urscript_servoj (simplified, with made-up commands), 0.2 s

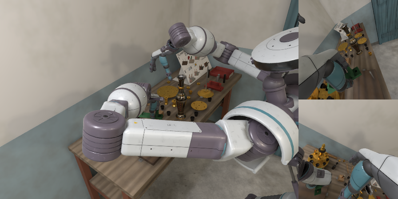R joints 116 15 -62 109 59 -115 78, 645 107 464, 0 0 -100, 100 0 0, 119, tips 21 -14 152, 30 130 154, 6 130 155. L joints -32 120 51 121 98 -37 0, 628 185 237, 0 1 -100, -59 81 1, 26, tips 21 -35 153, 29 -81 154, 6 -82 154. Torso joints 456. Base. Camera -140 765 983, 67 -49 -56, -62 -78 -7
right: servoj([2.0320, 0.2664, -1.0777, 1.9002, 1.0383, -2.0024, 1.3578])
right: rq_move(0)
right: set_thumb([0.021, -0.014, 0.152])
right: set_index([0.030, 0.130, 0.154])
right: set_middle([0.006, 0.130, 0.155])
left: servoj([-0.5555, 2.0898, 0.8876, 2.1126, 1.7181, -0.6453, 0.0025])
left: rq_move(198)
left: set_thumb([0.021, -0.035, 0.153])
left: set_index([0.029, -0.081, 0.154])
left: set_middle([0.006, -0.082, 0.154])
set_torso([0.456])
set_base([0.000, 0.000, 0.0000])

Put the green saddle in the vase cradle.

right: servoj([2.0261, 0.2679, -1.0806, 1.9014, 1.0364, -1.9988, 1.3586])
left: servoj([-0.6453, 2.1216, 0.9459, 2.0935, 1.8305, -0.6420, -0.2140])
left: rq_move(230)
left: set_thumb([0.023, -0.053, 0.148])
left: set_index([0.029, -0.068, 0.150])
left: set_middle([0.007, -0.074, 0.151])
set_torso([0.458])
